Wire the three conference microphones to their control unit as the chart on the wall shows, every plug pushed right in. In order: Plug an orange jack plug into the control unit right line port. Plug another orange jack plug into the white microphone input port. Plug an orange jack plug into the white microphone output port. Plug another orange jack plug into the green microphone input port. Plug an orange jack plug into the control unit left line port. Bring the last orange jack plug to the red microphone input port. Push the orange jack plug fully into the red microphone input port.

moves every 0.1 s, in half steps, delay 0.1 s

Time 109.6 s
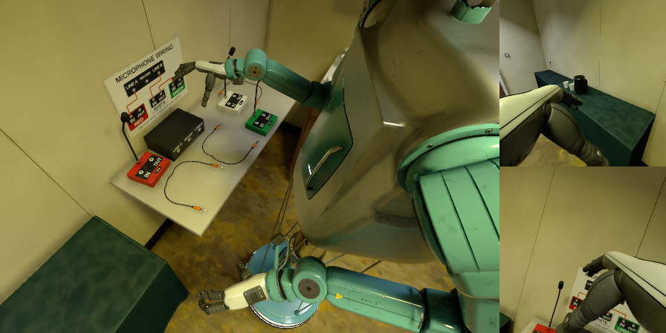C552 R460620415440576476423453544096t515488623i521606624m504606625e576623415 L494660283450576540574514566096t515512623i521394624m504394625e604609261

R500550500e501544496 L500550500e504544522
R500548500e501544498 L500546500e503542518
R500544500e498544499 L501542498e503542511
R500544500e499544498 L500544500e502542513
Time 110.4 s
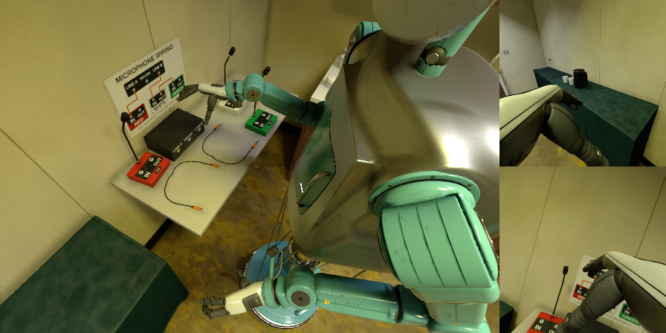C552 R460640415440576477423453544096t515488623i521606624m504606625e576641414 L494679283450576540574514566096t515512623i521394624m504394625e605628267

R500544500e499544498 L500544500e501542511
R500542500e498544499 L500540500e502542507
R500542500e498544499 L500542500e502542509
R500542500e498544499 L500544500e502542509
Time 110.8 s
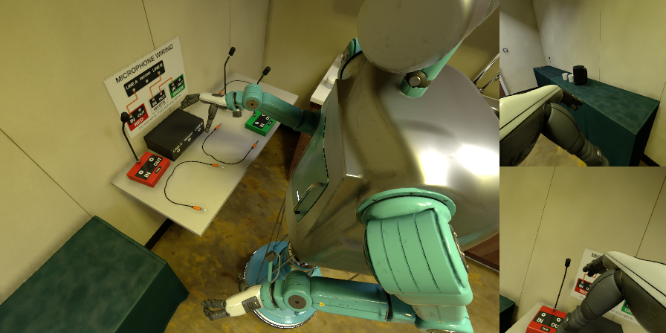C552 R460649415440576476423453544096t515488623i521606624m504606625e576651413 L494688283450576540574514566096t515512623i521394624m504394625e605637269

R500546500e498544499 L500546500e499542510
R500544500e498544499 L500544500e500542508
R500542500e498544499 L500542500e500540506
R500544500e498544499 L500544500e500540508
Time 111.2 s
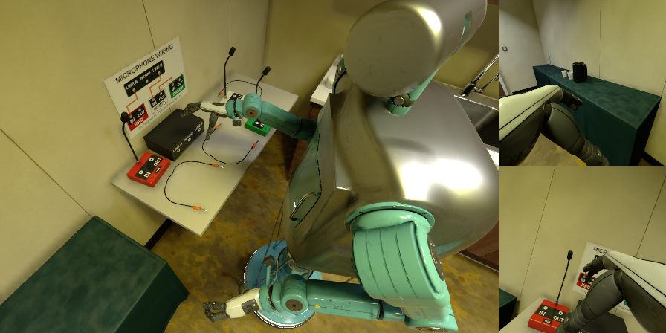C552 R460658415440576476423453544096t515488623i521606624m504606625e576660413 L494698283450576540574514566096t515512623i521394624m504394625e605645270

R500544500e498544499 L500544500e500540508
R500546500e498544499 L500544500e499540510
R500544500e498544499 L500542500e500540508
R500546500e498544499 L500544500e500540508
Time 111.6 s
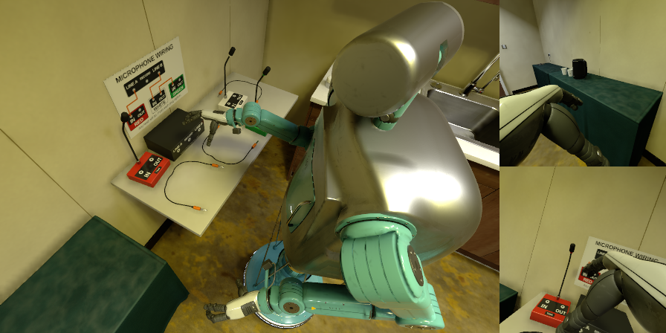C552 R460668415440576476423453544096t515488623i521606624m504606625e576669413 L494707283450576540574514566096t515512623i521394624m504394625e605654272

R500542500e498544499 L500542500e500540506
R500542500e498544499 L500544500e500540508
R500544500e498544499 L500544500e500540508
R500544500e498544499 L500544500e500540508
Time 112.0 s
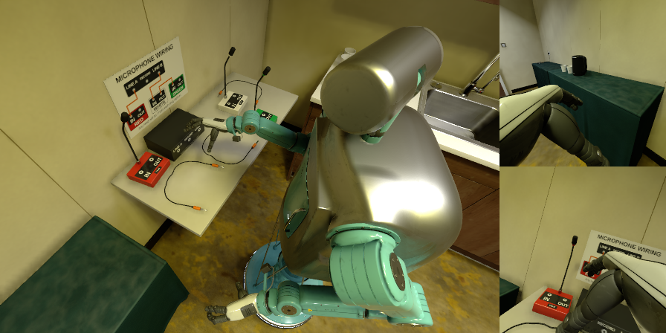C552 R460677415440576476423453544096t515488623i521606624m504606625e576679413 L494716283450576540574513566096t515512623i521394624m504394625e605662274

R500546500e498544499 L500544500e498540508
R500544500e498544499 L500544500e498538508
R500544500e498544499 L500544500e498538508
R500542500e498544499 L500542500e499538510
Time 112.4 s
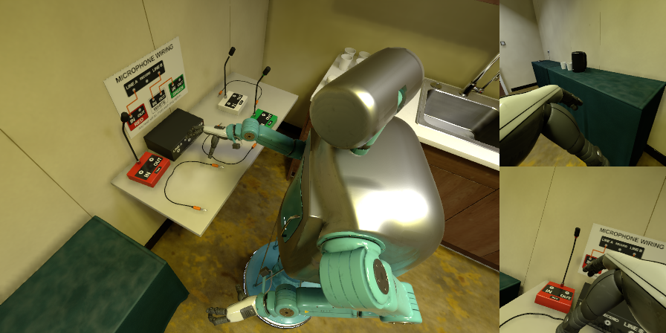C552 R460686415440576477423453544096t515488623i521606624m504606625e576688413 L494726283450576540574514566096t515512623i521394624m504394625e605670275

R500544500e498544499 L500542500e497538510
R500544500e498544499 L500544500e497538510
R500544500e498544499 L500544500e497538510
R500542500e498544499 L500542500e497536510
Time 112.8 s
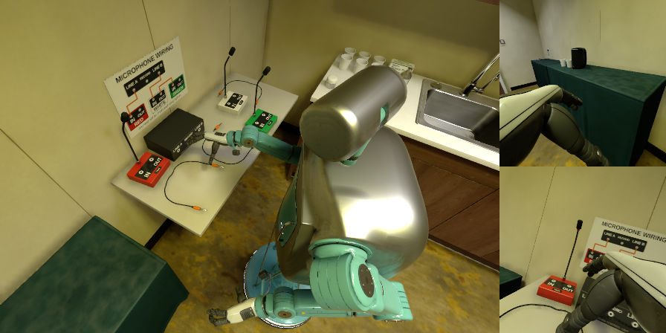C552 R460696415440576477423453544096t515488623i521606624m504606625e576698413 L494735283450576540574514566096t515512623i521394624m504394625e604678277

R500536500e496544501 L500538500e498534508
R500530500e495542503 L500532500e500532506
R500522500e496532501 L500524500e500524506
R500516500e498520499 L500516500e500514506
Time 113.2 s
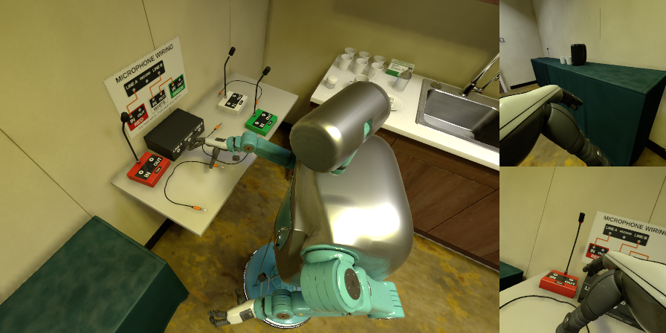C552 R460703415440576476423453544096t515488623i521606624m504606625e575706413 L494742283450576540574514566096t515512623i521394624m504394625e604685279

Re499508498 Le500506506
hold
hold
hold
